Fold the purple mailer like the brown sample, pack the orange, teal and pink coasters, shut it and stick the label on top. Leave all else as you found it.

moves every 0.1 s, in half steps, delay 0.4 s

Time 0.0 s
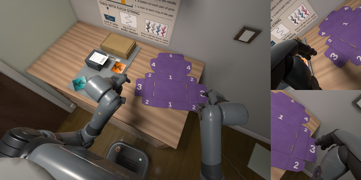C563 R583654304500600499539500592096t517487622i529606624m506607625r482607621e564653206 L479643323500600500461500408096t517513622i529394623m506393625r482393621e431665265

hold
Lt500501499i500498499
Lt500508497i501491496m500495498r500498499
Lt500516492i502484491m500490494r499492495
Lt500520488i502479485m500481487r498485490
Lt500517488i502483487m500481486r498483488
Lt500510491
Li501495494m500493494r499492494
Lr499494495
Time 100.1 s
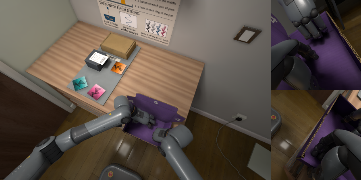C563 R532685263534593484416537540025t517528623i526569624m506571624r486568621e568627181 L505689290502600494403504522090t516508623i528407626m506394623r483403621e407644254

Rt501512497
R505510504t501513497i500495499m500495499
R508510504t501514496i500494499r500497499
R508512504t501515496
R511512505t501516495i500493498m500494498
R512514504498502497500t501517495
R514514502
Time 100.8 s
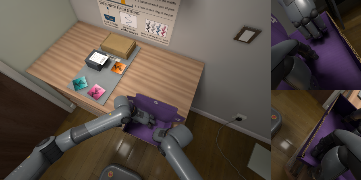C563 R532685263534593485416537540023t517529623i525567624m506571624r486567621e568627181 L505689290502600494403504522090t516508623i528407626m506394623r483403621e407644254

Rt502518494i499491498m500493498
hold
Rt502519494i499490498m500492498
hold
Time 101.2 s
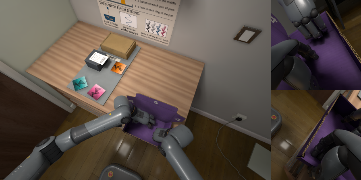C563 R532685263534593485416537540022t517530623i525567624m506570624r486567621e568627181 L505689290502600494403503522090t516507623i528407626m506394623r483403621e407644254

Rt502520493i499489497m500492498r500497499
Rt502521493i499489497m500492498r500497499
hold
Rt503521492i499488497m500493498r500497500
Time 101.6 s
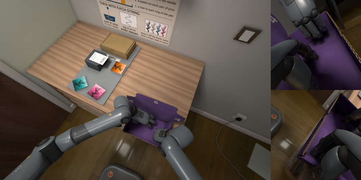C563 R533685263534593485416537540020t517532622i525567624m506570624r486567621e568627181 L504689290502600494403503522089t516507624i528407626m506394623r483403621e407644254

Rt503521492i499488497m500493498
Rt503521491i499488496m500493498r500497500
R501508509498500501500t503522491i499488496m500494498
Rt503523490i499487495m500494498r500498500
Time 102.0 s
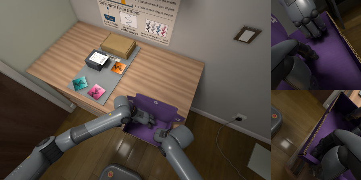C563 R534685263535593484417538540013t517536622i525564623m506566624r486565620e568627181 L504689290502600494403503522089t516507624i528407626m506395623r483403621e407644254

Rt503524489i499486495m500493498r500498500
Rt504526488r500497499
Ri499485495m500492498
Rt504528486i499485494m500492497r500497499
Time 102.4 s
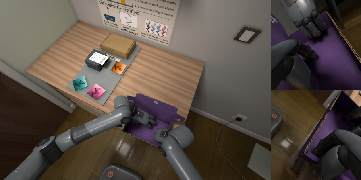C563 R534686262535592484417538540007t517538621i525561623m506563623r486562620e568627181 L505689290502600494403503522089t516507624i528408626m506395623r483403621e407644254

Rt504529486i499484494
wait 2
R503506508501500504500t504526488i499487495m500493498
R503506508503500508500t503517493i499491497m500496499r500498500
R503504508503500508500t501506498i500497499m500499499r500499500
R503502508504502509500t500499500i500501500m500501500r500501500
R503494508505502514500t500499500m500501500
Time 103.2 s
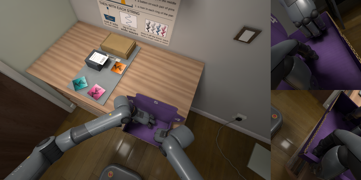C563 R534686262534593484416537540006t517538622i525560623m506562623r486561620e568627181 L505689290502600494403503522089t516507624i528408626m506395624r483403621e407644254

R505482507507500517500t500499500i500502500m500502500r500502500
R506460505512500524500t500499500i500502500m500503500r500503500e515482473
R508448504512500528500t500501499i500501500m500501500r500501500
R510456510510500522500i500498500m500498500r500499500
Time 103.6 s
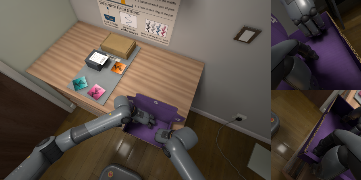C563 R534685262527595487414530542009t517536622i525561624m506562623r486562620e568627178 L505689290502600494403503522089t516507624i528408626m506395623r483403621e407644254

R510478515506500515500t500496501i500500501m500500501r500499501
R509494520i500503501m500502501r500498501
R509500523501500504500t501503500i500499500m500501500r500497500
R509500523t500499501i500498500m500499500r500498500
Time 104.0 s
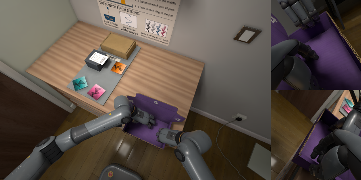C563 R534676263511599496411511543012t517535622i525563624m506565623r486564620e571624173 L505689290502600494403503522089t516507624i528408626m506395623r483403621e407644254

R509502520500500503500t500502501i500496500m500496500r500495500
R506510515500500503500t500501501i500496500r500495500
R505516511t500503500i500496500m500496500r500495500
R502520506t500505500i500496500m500496500r500495500
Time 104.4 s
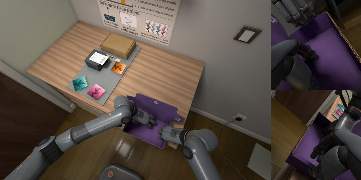C563 R535674266505600498410505544013t517534623i525563624m506565624r486561621e571624172 L505689290502600494403503522089t516507624i528408626m506395623r483403621e407644254

R503520505t500504500i500496500m500496500r500495500
R503520505t500504500i500496500m500496500
R503520505t500504500i500495500m500496500
Rt500499500i500498500m500496500
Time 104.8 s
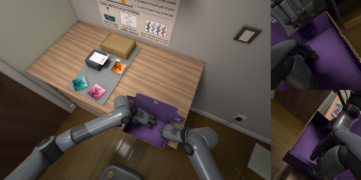C563 R536675268504600498410504544007t517536623i525558624m506561624r487556621e570625174 L505689290502600494403503522089t516507624i528408626m506395623r483403621e407644254

Ri500501500m500496501
R506508505t501508498i500496499m500499500r500497500
R506498505t501508498m500500499
R506488505t500502500i500498500m500500499r500499500
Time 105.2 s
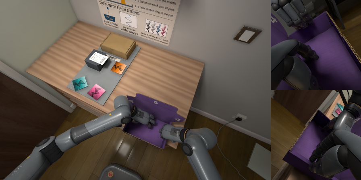C563 R536676268504600500410504543001t517538624i524554625m506556624r487553621e570626174 L505689290502600494403503522088t516506624i528408626m506395624r483403621e407644254

R505482504t500496501i500501500m500501500r500501499
R503488505t500492500i501507500m500505500r499508500
R502498506t500492500i501509500m500507500r499511500
Ri501507500
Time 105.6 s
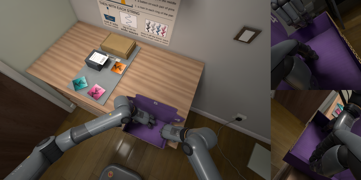C563 R536675268504600499410504543000t517541623i524553625m506555624r487551621e570625174 L505689290502600494403503522088t516507624i528408626m506395623r483403621e407644254

hold
R506502505t500498500i500502500m500502500r500502500 L494536502498498504500
R516492499t500496500i500503500m500504500r500504500 L492524503502494503500
R526480489t500498500i500502500m500502500r500502500 L491510504507488503500
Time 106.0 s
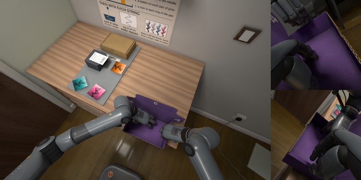C563 R536673267504600499410504544009t517534624i525560625m506560624r486559621e571624174 L505689290502600494403503522088t516507624i528408626m506395623r483403621e407644254

R533474482t500493500i501507500m500507500r499507500 L495500511508486501500
R532472480t500498500i500502500m500502500r500502500 L501494516507490500500t501487501i500503500
R531472478t500493500i501507500m500507500r499507500 L511494529507494500500
R530474479t500498500i500501500m500501500r500502500 L517498539507498500500t500513497i501491498m500497499
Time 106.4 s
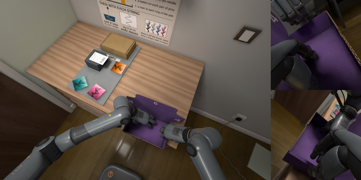C563 R538671267504600498410504544017t517530624i525563625m506564624r486563621e571624173 L504689290502600496402503520082t516503625i528409626m506398624r483403621e406645254

R520482486t500493500i501507500m500506500r499507500 L521500541507500500500
R508494494t500494500i501506500m500506500r499506500 L514502527504500499500t500514498
Lm500499500
Rm500503500r500502500 L498500501i500499500
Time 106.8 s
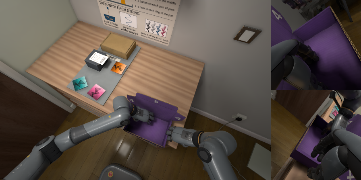C563 R545665262504600498410504544027t517525624i525568625m506569624r485569621e574620168 L505688295501600502401501514062t517488626i527413626m506406625r483403621e405645254

hold
R499498498 L501500502
R499496496 L505500511502500499500
R498496494501500502500 L510500522503500498500
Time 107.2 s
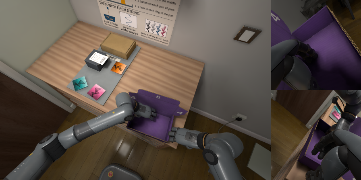C563 R547664261504600498410504544039t516519624i526575625m506575624r485575621e574618166 L507688300501600504401501514085t517504624i528403624m506403624r483403621e409643256

L516500533506500498500
L519502541506500498500
L519502545507500500500r500499500
L519502545509500499500
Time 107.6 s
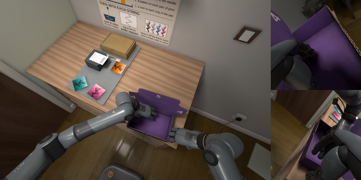C563 R546663260504600498410504544040t516519624i526575625m506575624r485575621e575618166 L508688301502600505401501514085t517504624i528403625m506403624r483403621e410642256

L521500544509500499500
R499500498 L516496533
L500480500
L487460470502500499500
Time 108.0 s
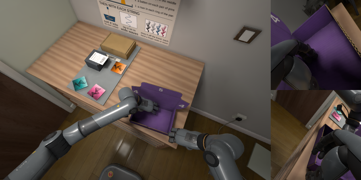C563 R546663260503600499410503544040t516519624i526575625m506575624r485575621e575617165 L512688310503599510401501514085t517504624i528403625m506403624r483403621e416638258

L478436454
L478426454
L484440467500498500500
L492464481
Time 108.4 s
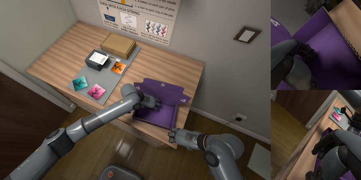C563 R546663260503600499410503544040t516519624i526575625m506575624r485575621e575617165 L514685314503599513401501514085t517504624i528403625m506403624r483402621e421635260

L497484492
hold
hold
hold
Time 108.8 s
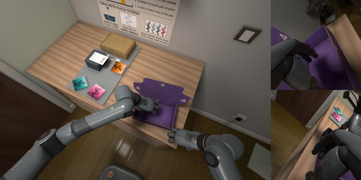C563 R546663260503600499410503544040t516519624i526575625m506575624r485575621e575617165 L510672306504599514401502513085t517504624i528403625m506403624r483402621e411638260

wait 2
R498498497
R498496494 L500498497
R498496494
hold
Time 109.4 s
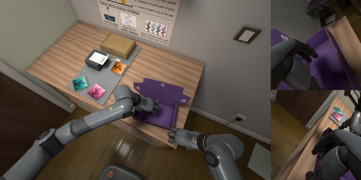C563 R546663260503600499410503544040t516519624i526575625m506575624r485575621e575617165 L510671305504599514401502514085t517504624i528403625m506403624r483402621e410638260

hold
hold
R502498510499512508500i500499500m500499500 L461498517499486498500t500501500i500498500m500498500r500499500
R505496521495526518500t500501500r500499500 L422494532497470500500t500502500i500497500m500497500r500498500
